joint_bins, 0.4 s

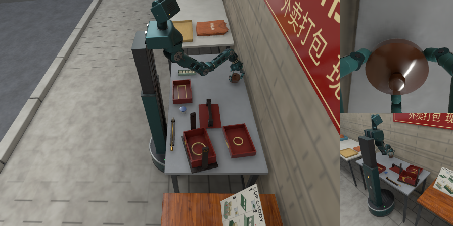R joints -35 38 65 -29 -75 -132, 561 275 865, 1 0 -100, -98 21 -1, 90, tips 0 -53 152, 47 27 152, -46 26 152. Torso joints 685. Base. Camera 200 -1203 2121, -11 65 -75, 99 5 -10

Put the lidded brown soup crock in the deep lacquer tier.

128 128 132 129 124 126 130 128 128 128 128 128 128 128 128 128 128 128 128 128
